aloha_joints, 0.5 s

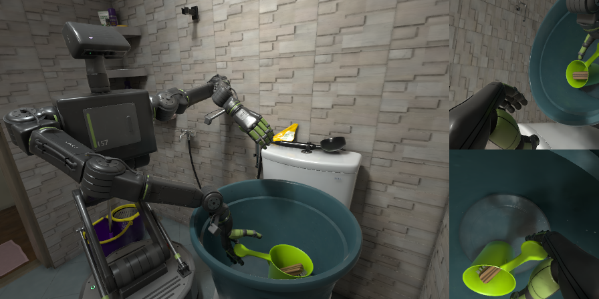R joints 70 -18 -111 46 -100 42 23, 510 230 599, 53 69 -48, -37 -32 -87, 96, tips 9 3 124, 25 116 120, 1 145 110, -23 138 105, -30 97 106. L joints 39 102 -35 139 52 -59 22, 397 404 887, 28 51 -82, -92 40 -6, 56, tips 15 -12 125, 21 -82 126, 4 -82 126, -13 -82 122, -27 -84 110. Torso joints 257. Camera 939 -212 1153, -73 60 -33, 65 76 -5
[0.686, 1.782, -0.619, 2.421, 0.904, -1.030, 0.384, 0.58, 0.015, -0.012, 0.125, 0.021, -0.082, 0.126, 0.004, -0.082, 0.126, -0.013, -0.082, 0.122, -0.027, -0.084, 0.110, 1.214, -0.306, -1.931, 0.811, -1.751, 0.739, 0.399, 1.00, 0.009, 0.003, 0.124, 0.025, 0.116, 0.120, 0.001, 0.145, 0.110, -0.023, 0.138, 0.105, -0.030, 0.097, 0.106, 0.257]

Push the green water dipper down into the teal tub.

[0.686, 1.781, -0.619, 2.421, 0.904, -1.030, 0.383, 0.58, 0.015, -0.012, 0.125, 0.021, -0.083, 0.126, 0.004, -0.082, 0.126, -0.013, -0.083, 0.122, -0.027, -0.084, 0.110, 1.145, -0.363, -1.832, 0.660, -1.757, 0.831, 0.264, 1.00, 0.008, -0.004, 0.123, 0.025, 0.129, 0.112, 0.001, 0.153, 0.102, -0.024, 0.142, 0.101, -0.032, 0.105, 0.101, 0.257]
